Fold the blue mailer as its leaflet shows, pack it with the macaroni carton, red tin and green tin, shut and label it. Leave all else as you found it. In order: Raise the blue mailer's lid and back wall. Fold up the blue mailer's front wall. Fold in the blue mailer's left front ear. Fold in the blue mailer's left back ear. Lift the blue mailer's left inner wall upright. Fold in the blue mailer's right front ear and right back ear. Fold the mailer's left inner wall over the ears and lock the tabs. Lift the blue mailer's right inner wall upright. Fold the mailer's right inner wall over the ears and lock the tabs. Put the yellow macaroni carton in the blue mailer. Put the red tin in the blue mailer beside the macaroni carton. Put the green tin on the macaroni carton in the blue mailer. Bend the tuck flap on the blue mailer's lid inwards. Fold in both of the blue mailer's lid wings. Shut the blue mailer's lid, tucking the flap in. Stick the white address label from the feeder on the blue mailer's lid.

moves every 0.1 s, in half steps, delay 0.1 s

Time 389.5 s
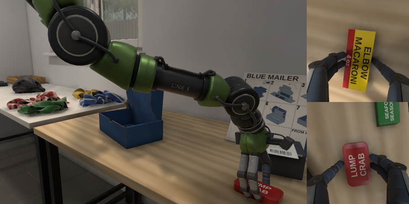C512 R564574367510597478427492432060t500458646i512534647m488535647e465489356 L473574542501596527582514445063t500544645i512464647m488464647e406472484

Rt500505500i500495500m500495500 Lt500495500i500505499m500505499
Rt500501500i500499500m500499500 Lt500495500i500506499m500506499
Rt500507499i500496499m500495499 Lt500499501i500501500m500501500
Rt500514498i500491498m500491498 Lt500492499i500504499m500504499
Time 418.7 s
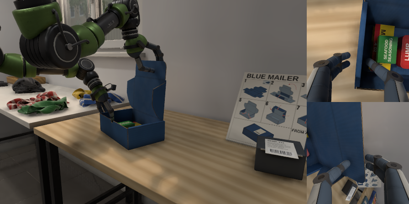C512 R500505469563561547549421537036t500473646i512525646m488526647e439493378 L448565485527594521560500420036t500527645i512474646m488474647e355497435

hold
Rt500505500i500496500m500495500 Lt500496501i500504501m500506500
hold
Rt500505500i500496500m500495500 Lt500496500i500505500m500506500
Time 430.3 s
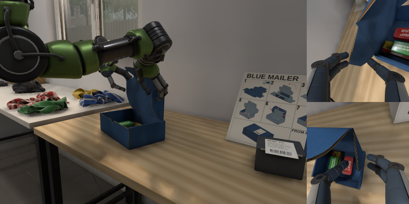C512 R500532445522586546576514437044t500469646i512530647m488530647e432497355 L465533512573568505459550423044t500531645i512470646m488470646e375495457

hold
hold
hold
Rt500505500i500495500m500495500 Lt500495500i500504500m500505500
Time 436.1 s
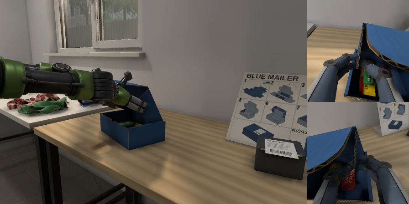C512 R487542441563548561564513424000t500493645i512509646m488507646e409494330 L455543484567549556566495425000t500507644i512493644m488492644e334493423

R487552485524498463500 L482546493530502465500
R492536490517498473500 L488530499523500475500
L494514502
hold
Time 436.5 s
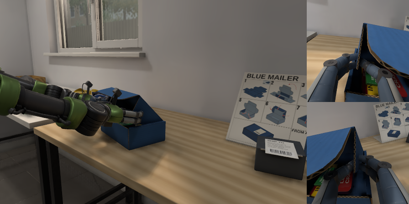C512 R484551438571522567567510426000t500493645i512508646m488507646e411494331 L451551482575523562565494424000t500507644i512493644m488492645e335493424

hold
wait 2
R500502500500500500500
hold
L502496500
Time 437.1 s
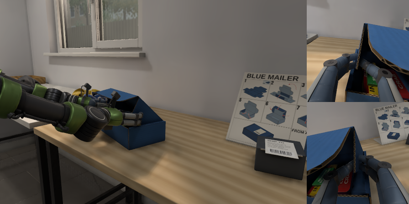C512 R484551438571519567567510426000t500493645i512508646m488507646e411495332 L451552482575520563565494424000t500507644i512493644m488492645e336493425

hold
hold
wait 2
Re498506498 L500496500e496506498
R498500500e494514494 Le492514494
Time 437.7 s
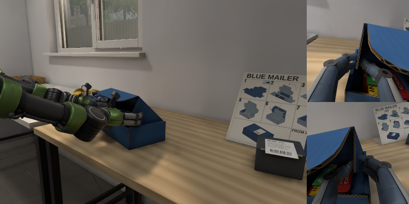C512 R484551438571519567567510426000t500493645i512508646m488507646e411495332 L451551482575520563565494424000t500507644i512493644m488492645e336493425

Re490524490 Le486524491
R498502500e489530487 Le484528491
Re489532487 L498498500e484530491
Re490526490 L500500500e488526493
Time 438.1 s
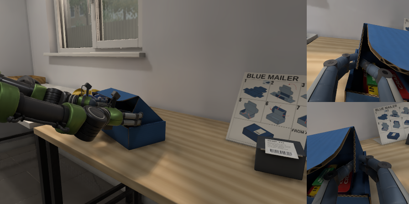C512 R484551438571519567567510426000t500493645i512508646m488507646e410498330 L451551482575520563565494424000t500507644i512493644m488492645e334496424

Le492516496
L500498500
hold
hold
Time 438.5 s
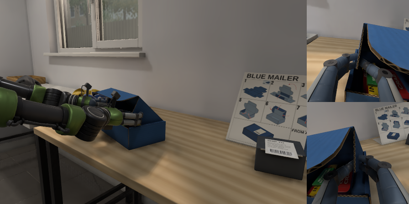C512 R484551438572519567567510426000t500493645i512508646m488507646e409501329 L451551482575520563565494424000t500507644i512493644m488492645e332500423

R500500500500500500500
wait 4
R500500500
hold
hold
hold
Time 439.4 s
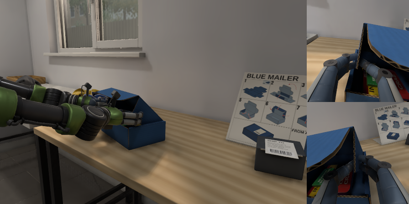C512 R485551438572519567567510426000t500492645i512508646m488507647e409501328 L451551482575520563565494424000t500507644i512493644m488492645e332500423

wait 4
Rt500516492i500486494m500487494
Rt500505498i500496499m500496499
Rt500499500i500501500m500501500
Rt500498500i500502500m500502500
Rt500497500i500503500m500503500
Rt500496500i500504500m500505500
Rt500487500i500513500m500514500
Rt500483500i500516500m500518500
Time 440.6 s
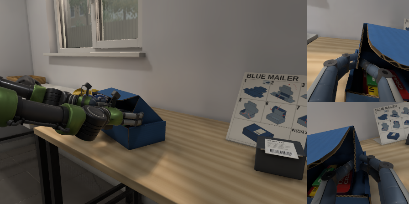C512 R485551438572519567567510426007t500488645i512512647m488512647e409501329 L451551482575520563565494424000t500507644i512493644m488492645e332500423

Rt500486500m500514500
Rt500492500
hold
hold
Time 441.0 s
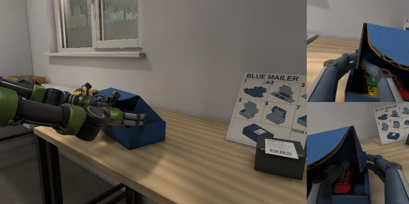C512 R485551438572519567567510426039t500472645i512527647m488528647e409501329 L451551482575520563565494424000t500507644i512493644m488492645e332500423

Ri500501500
hold
Lt500478487i500512495
hold
R496498496
R483498485
R469496473
R460494462
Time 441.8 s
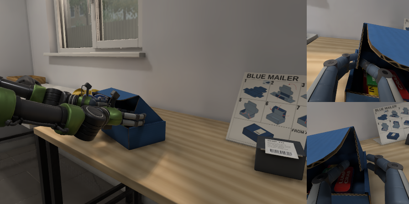C512 R484550438572519567567510426040t500471645i512528647m488528647e408501328 L451551482575520563565494424000t500507644i512493644m488492645e332500423

R460490460
R458490460
R466486462498498500500
R489482467492494508500
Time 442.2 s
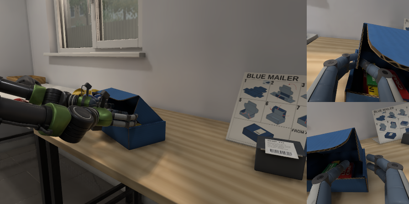C512 R477549431571519567567510426040t500471645i512528647m488528647e404498321 L451551482575520563565494424000t500507644i512493644m488492645e332500423

R519476471481490513500
R541474472473488521500
R555474470467486525500
R562474467463486526500
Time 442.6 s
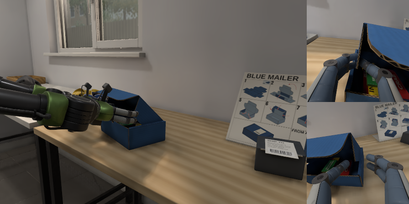C512 R478546427567528569570508429040t500471645i512528647m488528647e396496322 L451551482575520563565494424000t500507644i512493644m488492645e332500423

R564472465461484528500
R564472463459484528500 L500500498
R564472465459486528500
R564472467461486528500
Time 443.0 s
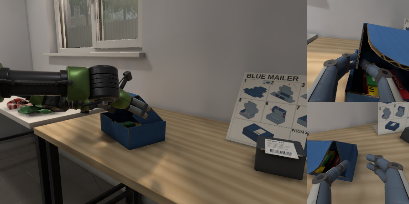C512 R489541421553555565576504435040t500471645i512528647m488528647e395499335 L451551482575520563565494424000t500507644i512493644m488492645e332500423

R561470473463484528500
R556474499467480531500
R547480534473474529500
R535490578481468529500
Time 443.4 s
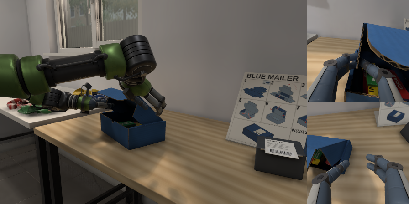C512 R499537417536575556581504442040t500471645i512528647m488528647e410504344 L451551482575520563565494424000t500507644i512493644m488492645e332500423

R523496611491464528500
R514500631497462526500
R508502638501462526500
R506504640501464526500
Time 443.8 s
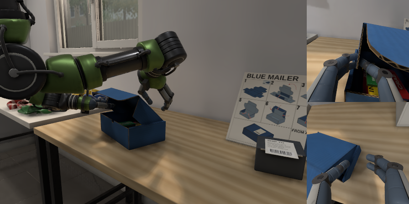C512 R502537435513582556590514459040t500471645i512528647m488528647e433505354 L451551482575520563565494424000t500506644i512493644m488492645e332500423

R504506640501466526500
R496516636501470530500
R486528628503478532500
R473544619502486536500
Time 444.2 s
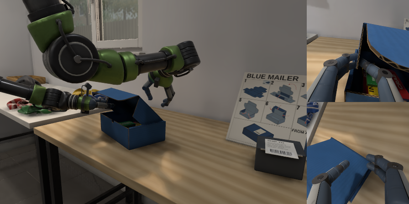C512 R502539459488582556593529477040t500471645i512528647m488528647e453499370 L451551482575520563565494424000t500506644i512493644m488492645e332500423

R465556611500492538500
R462564590498496534500
R463568562499500524500
R467564531499500514500
